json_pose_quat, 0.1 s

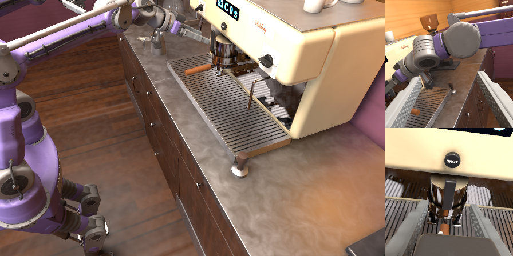R 653 -1 325, 87 -1 -49, 0 -100 2, 60. L 323 123 430, 44 -90 -7, -89 -42 -15, 80. Camera 252 -826 744, 30 66 -69, 92 -40 1
{"right": {"position": [0.653, -0.001, 0.325], "rotation": [0.008, 0.864, 0.005, 0.504], "gripper": 0.060}, "left": {"position": [0.323, 0.123, 0.430], "rotation": [0.318, 0.589, -0.433, 0.604], "gripper": 0.080}}

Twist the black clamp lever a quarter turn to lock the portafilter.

{"right": {"position": [0.617, -0.001, 0.328], "rotation": [0.007, 0.866, 0.005, 0.500]}}
